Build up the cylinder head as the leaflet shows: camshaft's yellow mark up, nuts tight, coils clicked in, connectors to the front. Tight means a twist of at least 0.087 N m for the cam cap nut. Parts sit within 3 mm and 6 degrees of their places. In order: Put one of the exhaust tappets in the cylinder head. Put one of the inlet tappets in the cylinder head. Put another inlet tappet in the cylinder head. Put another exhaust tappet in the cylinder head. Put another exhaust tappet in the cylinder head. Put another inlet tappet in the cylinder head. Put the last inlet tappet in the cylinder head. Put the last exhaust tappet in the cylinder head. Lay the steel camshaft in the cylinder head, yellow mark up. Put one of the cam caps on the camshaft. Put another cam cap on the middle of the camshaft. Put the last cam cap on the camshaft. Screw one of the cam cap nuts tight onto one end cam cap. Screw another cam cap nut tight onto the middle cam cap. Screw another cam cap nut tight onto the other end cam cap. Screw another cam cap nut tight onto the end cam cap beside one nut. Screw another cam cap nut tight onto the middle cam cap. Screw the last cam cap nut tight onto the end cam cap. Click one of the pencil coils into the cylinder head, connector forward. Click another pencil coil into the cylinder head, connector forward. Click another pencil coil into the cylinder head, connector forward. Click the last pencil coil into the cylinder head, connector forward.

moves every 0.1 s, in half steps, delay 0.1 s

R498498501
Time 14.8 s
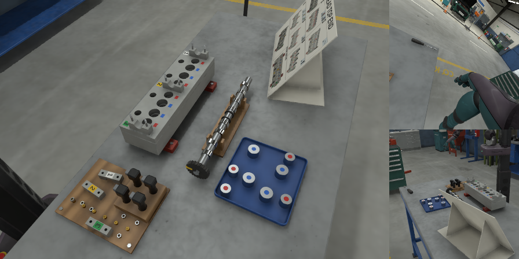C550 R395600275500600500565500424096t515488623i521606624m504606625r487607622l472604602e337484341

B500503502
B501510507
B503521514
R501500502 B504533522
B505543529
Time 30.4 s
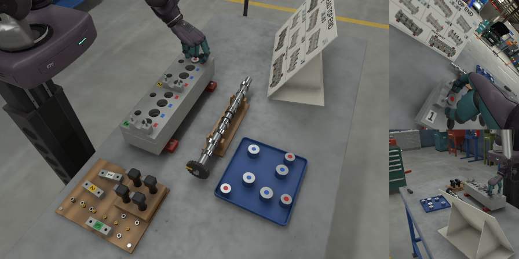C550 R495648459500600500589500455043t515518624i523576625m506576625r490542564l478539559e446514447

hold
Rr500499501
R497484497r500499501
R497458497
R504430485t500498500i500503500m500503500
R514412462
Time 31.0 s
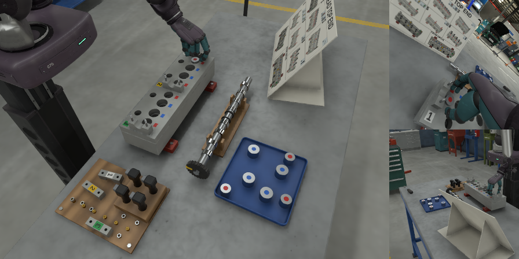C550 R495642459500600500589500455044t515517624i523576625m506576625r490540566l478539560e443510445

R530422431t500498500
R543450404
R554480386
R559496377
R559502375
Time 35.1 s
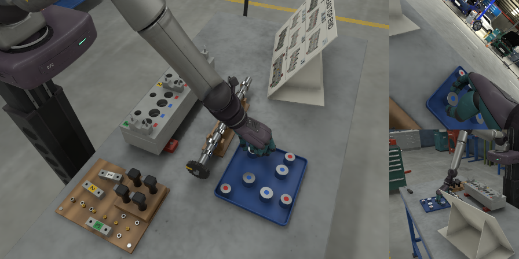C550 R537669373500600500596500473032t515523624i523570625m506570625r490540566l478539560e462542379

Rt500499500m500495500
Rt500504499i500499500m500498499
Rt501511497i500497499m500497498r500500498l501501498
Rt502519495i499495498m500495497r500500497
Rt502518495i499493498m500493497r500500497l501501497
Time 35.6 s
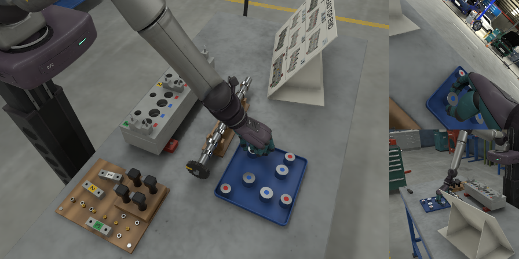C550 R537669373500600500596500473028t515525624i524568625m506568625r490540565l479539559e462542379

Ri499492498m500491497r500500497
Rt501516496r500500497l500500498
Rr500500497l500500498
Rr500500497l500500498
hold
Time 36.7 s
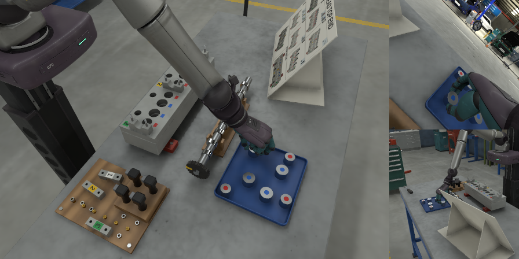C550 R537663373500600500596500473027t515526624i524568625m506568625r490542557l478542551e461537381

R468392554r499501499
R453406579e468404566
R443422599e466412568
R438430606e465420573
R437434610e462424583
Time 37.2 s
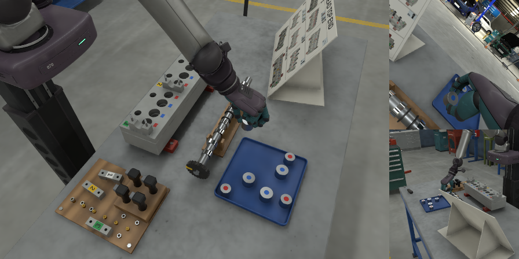C550 R529645388501600500596499473027t515526624i524567625m506568625r490543556l478542551e454517394

R435434609e456428590
R434438611e453432593
R432442611e449438594
R429450614e448446590
R425460615e448456582
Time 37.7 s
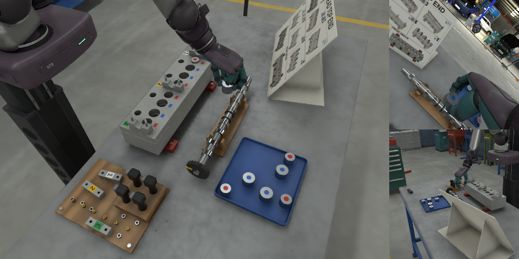C550 R515631414501600500596499473027t515526624i524567625m506568625r490543556l478542551e444503412

R422472616e453466570
R421482616
R421494616
R419502615
R426526601499498502500
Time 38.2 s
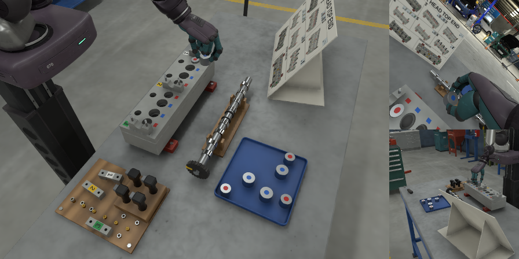C550 R499628439501600500596499473027t515526624i524567625m506568625r490543556l478542551e435497425

R441560576
R461582546
R479582524
R489560510
hold
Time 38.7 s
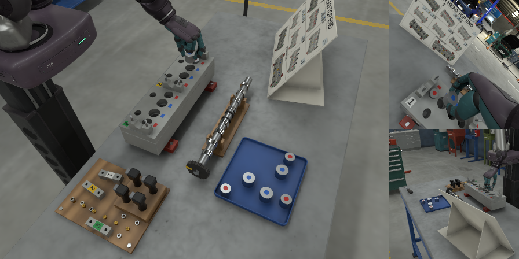C550 R491640450500600500597500474027t515526624i524567625m506568625r490543556l478542551e445506433

R496510499
hold
hold
hold
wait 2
R499498498
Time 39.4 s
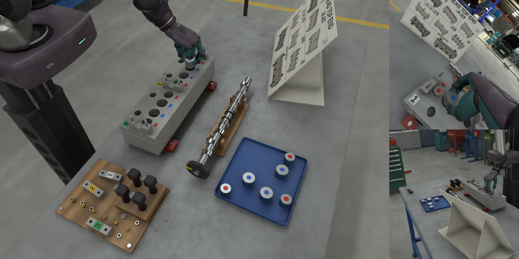C550 R491643450500600500597500474027t515526624i524567625m506568625r490543556l478542551e446508433

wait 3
R496502499
R496504499
R496508499
R496508499
R496510499
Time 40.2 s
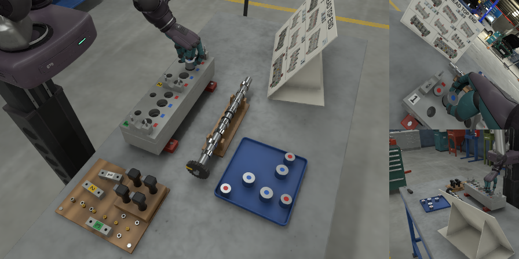C550 R491644450500600500597500474027t515526624i524567625m506568625r490543556l478542551e447509433

R496510499
R498510499
R498510499
R498510499
R496508499
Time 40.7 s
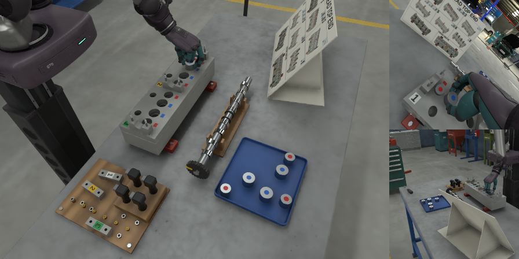C550 R491647450500600500597500474027t515526624i524567625m506568625r490543556l478542551e449511434

hold
hold
hold
Rt501512497i499494498m500494498
Rt500504499i500498499m500498499
Rt500499500i500501500m500501500
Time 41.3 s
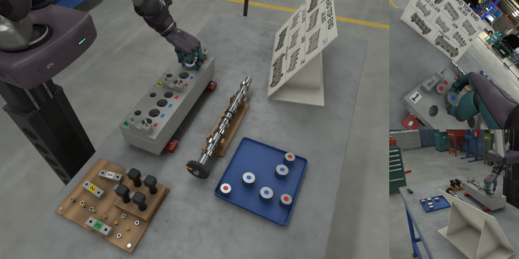C550 R490648450500600500597500474027t515525624i524568625m506568625r490543556l478542551e450511434

Rt500497500i500503500m500503500
Rt500495500i500505500m500505500
Rt500490500i500510500m500510500r500500503l500498504
Rt500493500i500508500m500508500r500499504l500499503
Rm500504500r500498507l501498506
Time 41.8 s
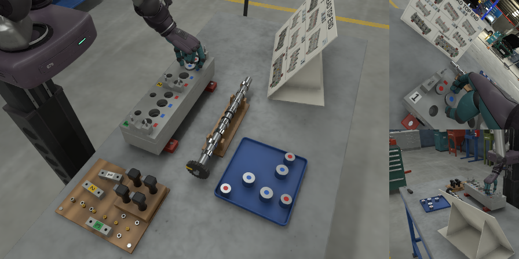C550 R490648450500600500597500474046t515516624i524577625m506578625r490542559l478540554e449511434

Rr500499504
Rr500501503l500500503
Rr500500502l500500502
Rr500500502
hold
Rr500499501l501500501
R498494499r500499501
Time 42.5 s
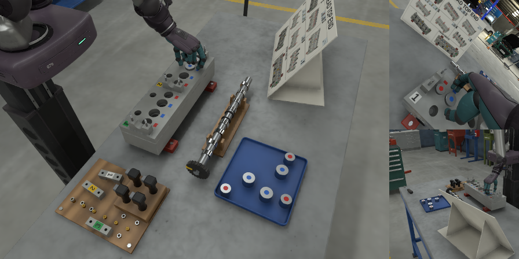C550 R490648450500600500597500474048t515515624i524578625m506578625r490541565l479539559e449511434

R498470499
R500444494r500500501
R507420473
R518416447
R531438413
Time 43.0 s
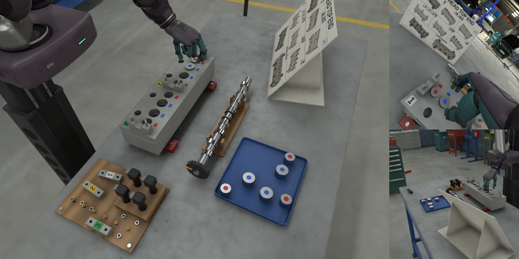C550 R493635445500600500597500474048t515515624i524578625m506578625r490540566l479539559e441502430

R541466389
R547490374
R550498370
R549502368
R548506370
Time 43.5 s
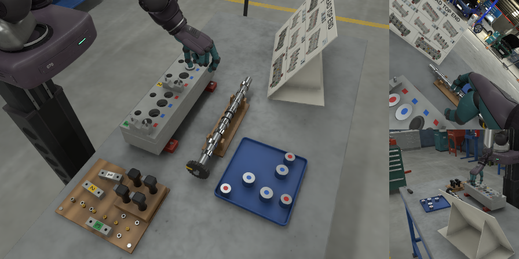C550 R502633421499600500597501474048t515515624i524578625m506578625r490540566l479539559e440500416

R548510370
R548514372
R548518372501498498500
R546522371501496498500
R546528371501494498500
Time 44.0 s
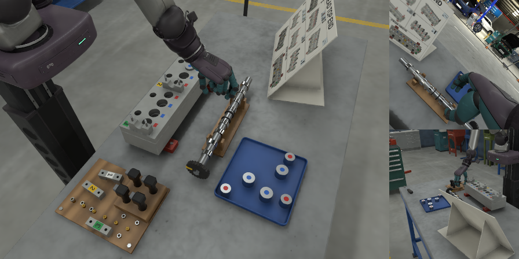C550 R513636394500600500597500475048t515515624i524578625m506578625r490540566l479539559e445506396

R548530372
R547532374501494498500
R547534376
R545536373500496500500
R546540378498496499500
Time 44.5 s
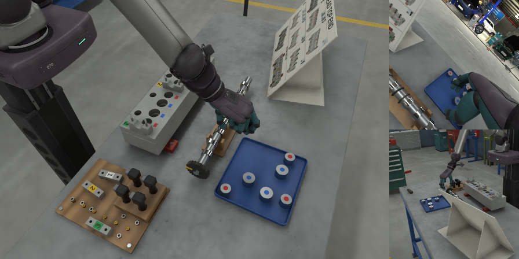C550 R523644367500600500598500479048t515515624i524578625m506578625r490540566l479539559e447519375

R541556391499496498500
R533572411499496498500
R519578443501498498500
R509568471
R502544492
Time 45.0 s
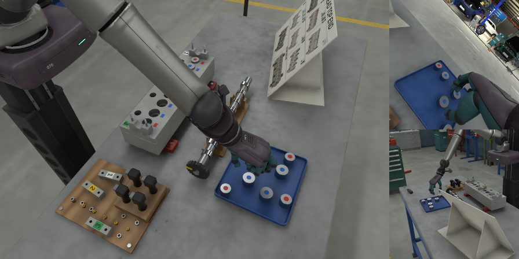C550 R530658349500600500598500481048t515515624i524578625m506578625r490540566l479539559e449536362

hold
hold
hold
R498500501
hold
hold
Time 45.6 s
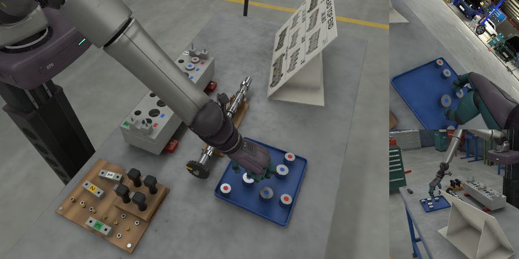C550 R530661349500600500598500481048t515515624i524578625m506578625r490540566l479539559e449539361

hold
R498498501
hold
R498498501
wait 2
R498512501
R499526502
R499534502
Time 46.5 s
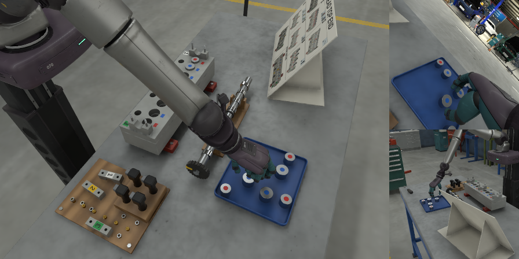C550 R530663350500600500598500481048t515515624i524578625m506578625r490540566l479539559e450540361

R500532500
R498526499
R498522499
R498516501
hold
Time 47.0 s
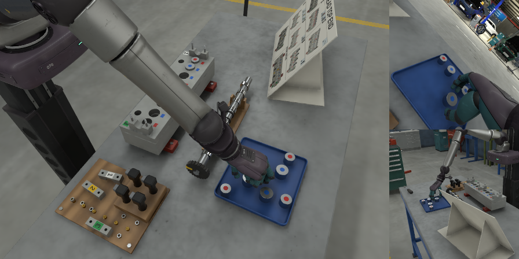C550 R531669350500600500598500481048t515515624i524578625m506578625r490540566l479539559e451546359

hold
Rt500505500i500495500m500495500
hold
Rm500495500
Rt500504500i500496500m500495500
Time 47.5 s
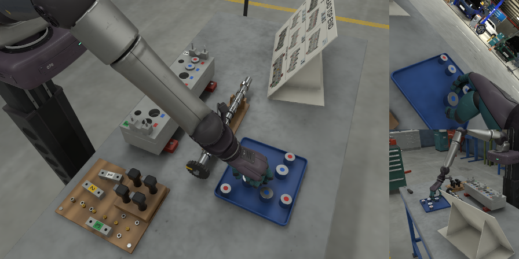C550 R531669350500600500598500481038t515520624i524574625m506573625r490540566l479539559e451546359

Ri500496500m500495500
Rt500503500i500496500m500495500
Rt500503500i500496500m500495500
Rt500503500i500496500m500495500
Rt500499500i500496500m500501500
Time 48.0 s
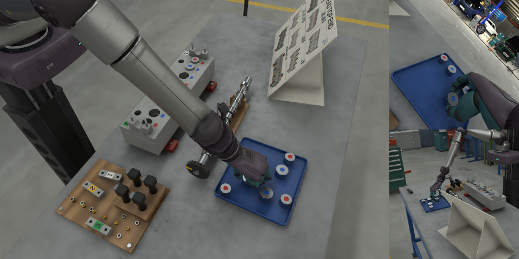C550 R531669350500600500598500481030t515523624i524568625m506567626r490540566l479539559e451546359

Ri500496500
Ri500496500
Rt500505500i499500500m500497499
Rt501511498i499498499m500494498r500500498l500500498
Rt501509499m500495499r500500497
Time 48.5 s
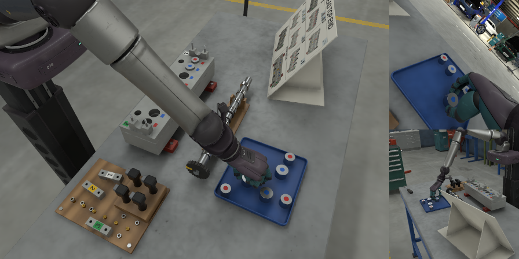C550 R530669350500600500598500481028t515523624i524566625m506567625r490540565l479539558e451546359

Rl501500497
R498498499t500509498i499496499m500495498r500500497
Rt500511498i499495499m500494498r500500497l501501497
hold
Rt500512498i500494499m499493499r500500497l500500498
Rm499493498l500500498
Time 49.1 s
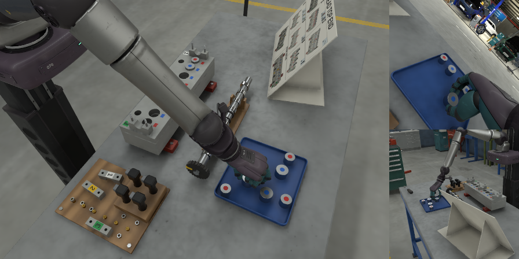C550 R530669350500600500598500481027t515524624i523565625m507567625r490540561l479540555e451546359

Rr500501497l500500498
R498484499
R498458499t501512497r500501498l500501498
R493424511
R486398529
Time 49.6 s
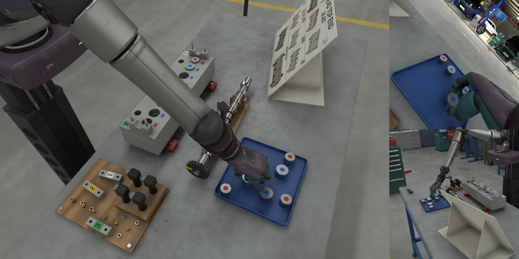C550 R531665350500600500598500481027t515524624i524565625m506566625r490541557l478541552e450541361

R473396557r500501499l500501499
R460410583
R451428603t501514497r499502499
R448436615t501516496i499493498m500492497
R447440616t501517496m500491497
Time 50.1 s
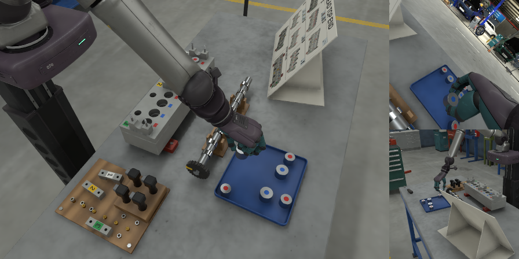C550 R524646365501600500598499481027t515524624i524565625m506566625r490543556l478542550e446520373

R445440616e481424582
R445442616e476428585
R445444618
R442448619
R440454619
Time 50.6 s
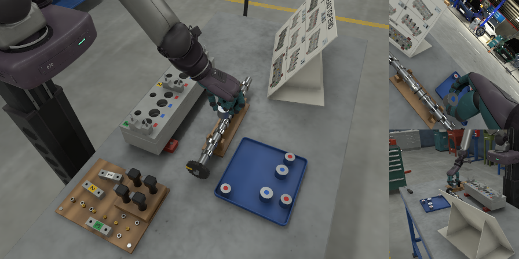C550 R512633392501600500598499481026t515524624i524565625m506566625r489543556l478542550e441504391

R436462620500502500500
R434472621500504500500
R432482621500506500500
R430490620499508502500
R430498620499508502500
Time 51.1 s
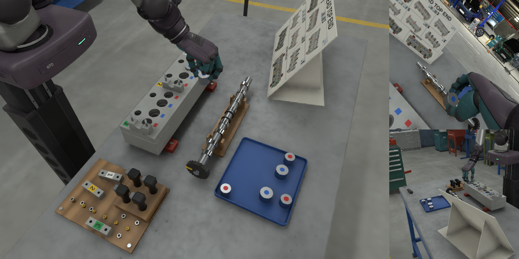C550 R500627416501600500598499479026t515524624i524565625m506566625r489543556l478542550e434496413

R428504620499508502500e484492577
R434526603500506500500e510512558
R448562575
R466584545
R479582524
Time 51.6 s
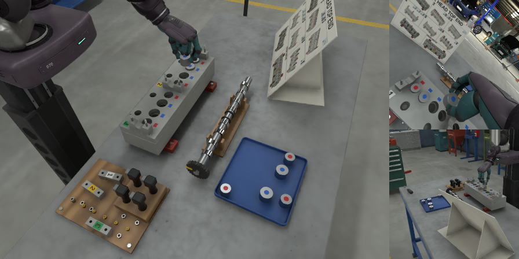C550 R487633438501600499597499474026t515524624i524565625m506566625r489543556l478542550e439500426

R489558510502500501500t500514497i499494498m500492497
R493530502t500511498i499495499m500494498
hold
hold
Rt501512497
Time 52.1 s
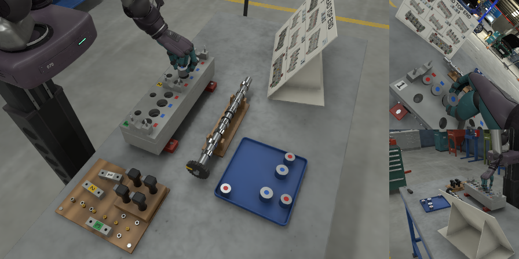C550 R485643440500600500597500474027t515523624i524565625m506566625r489543556l478542550e446506426

hold
hold
hold
R497498497
hold
hold
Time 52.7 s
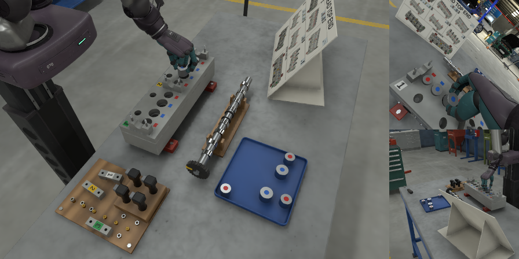C550 R485643440500600500597500474027t515524624i524565625m506566626r489543556l478542550e446506426

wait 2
R501500498
R502502499
R502506499
R499508498
R496510499
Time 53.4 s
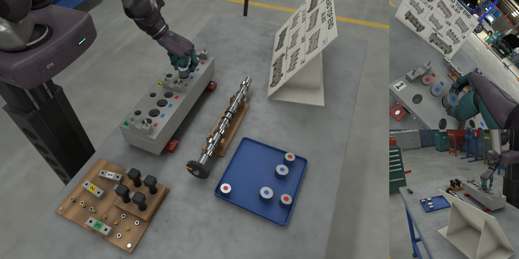C550 R486644440500600500597500474027t515524624i524565625m506566626r489543556l478542550e447507426

R496510499
R498510499
R498510499
R499510498
R496510499
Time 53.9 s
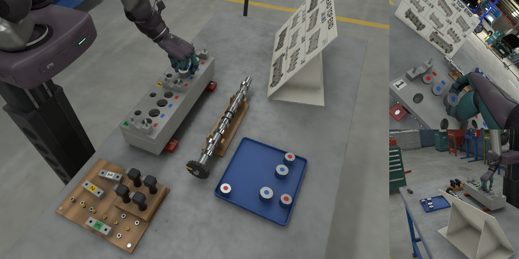C550 R486646440500600500597500474027t515524624i524565625m506566626r489543556l478542550e449509426

hold
hold
hold
Rt500509498i499496499m500495498
Rt500503500i500499500m500498500
Rt500499500i500501500m500501500
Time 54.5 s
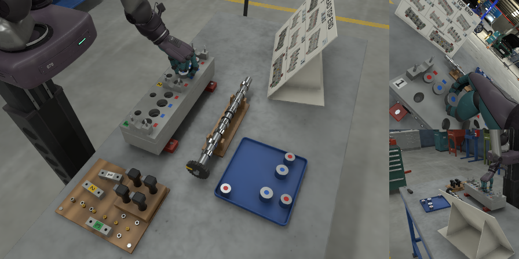C550 R486648440500600500597500474028t515523624i524565626m506566626r489543556l478542550e450510426

Rt500497500i500503500m500503500
Rt500495500i500505500m500505500
Rt500490500i500513500m500512500r500498504l500498504
Rt500495500i500511500m500509500r500499503l500499503
Ri500507500r500498507l501498506
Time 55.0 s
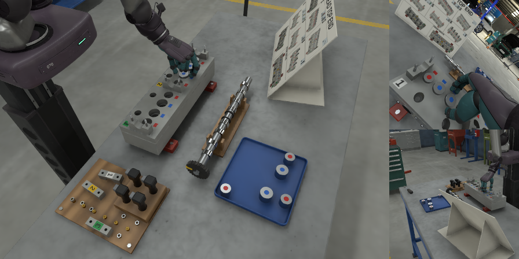C550 R486648440500600500597500474048t515514624i524577626m506577626r490542559l478540553e450510426

Rr500500504l501499503
Rr500500504
Rr500500502l500500502
Rr500500502
Rr500500502
Rl501500502
R498494499r500499501
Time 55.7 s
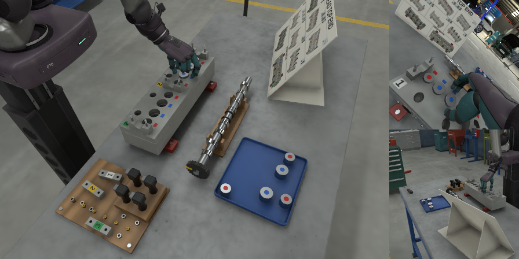C550 R486648440500600500597500474048t515515624i524579626m506578626r490541565l479539559e450510426

R498470499
R500444494t500501500i500499499m500499499
R505420472t501506500i499496500m500496499l500500499
R512416445t500501500i500499500m500499500l500499500
R523436411t501507500i500497500m500497500r500500499l500500499
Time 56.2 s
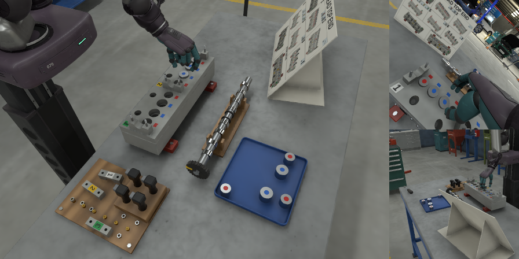C550 R487637436500600500597500474043t515518624i524576626m506576625r490540566l479539559e440501424

R530466386t500499500i500499500m500500501r500500501l500500501
R533490372t500499500m501500500r500500501
R536500367m500501500
R536504367
R535508366500502500500
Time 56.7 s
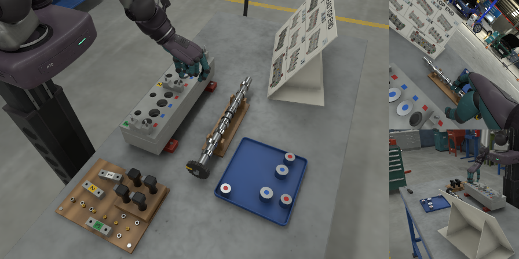C550 R495633410500600500597500474043t515518624i524575626m506576625r490540566l478539560e437498407

R534512368496510501500
R533516372493518504500
R534520377488530505500
R535526379485538509500
R536530377483542510500
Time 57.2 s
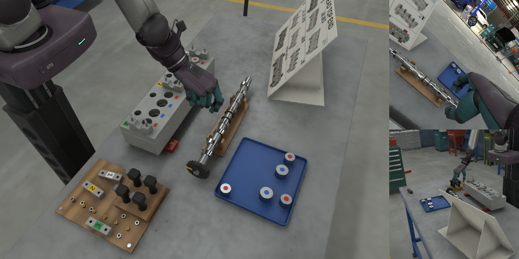C550 R503638380495600494590502457043t515518624i524575626m506576625r490540566l478539560e443504402

R538534376483542510500
R537536373483544510500
R536536375483544508500
R536534385482542508500
R536532400482540508500
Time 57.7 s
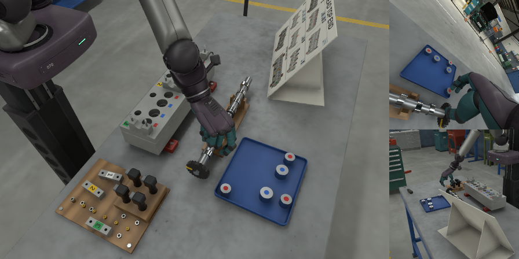C550 R509645355485598488574503433043t515518624i524575626m506576625r490540566l478539560e462527427

R532544417484530506500
R525562434489522503500
R514572454e526616496
R505568472
R500544492
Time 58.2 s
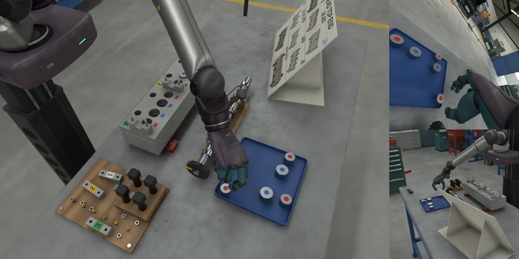C550 R514658342479596484563500422043t515518624i524575626m506576625r490540566l478539560e471559436

hold
hold
hold
hold
R501516498
R500534500
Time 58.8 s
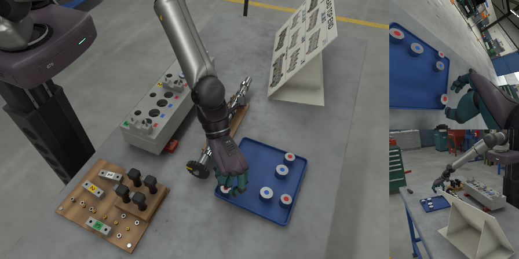C550 R514661342480596483563500422043t515518624i524575626m506576625r490540566l478539560e472561436

R500544500
R500540500
R498526499
hold
hold
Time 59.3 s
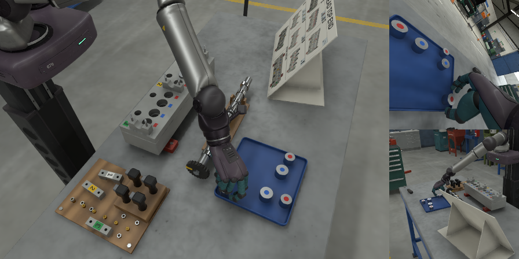C550 R515669342479596483563500422043t515518624i524575626m506576625r490540566l478539560e472567434

Rt500505500i500495500m500495500
hold
Rt500505500i500495500m500495500
Rt500504500i500494500m500495500
Rt500504500i500495500m500495500
